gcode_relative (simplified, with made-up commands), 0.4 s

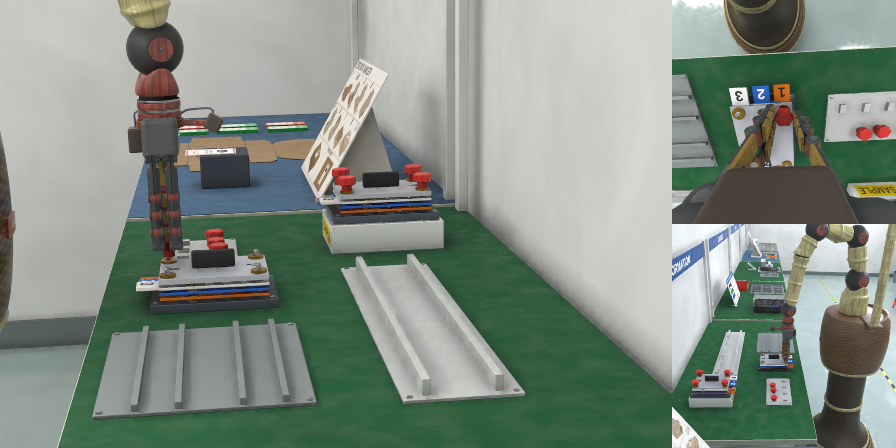R 413 100 893, 1 0 -100, 1 100 0, 29. Base. Camera 469 -1563 1277, 12 97 -22, 99 -12 -2

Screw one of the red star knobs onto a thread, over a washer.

G91 G1 X-0.4 Y-0.1 Z-4.7 A0.0 B0.0 C0.0 S20.4
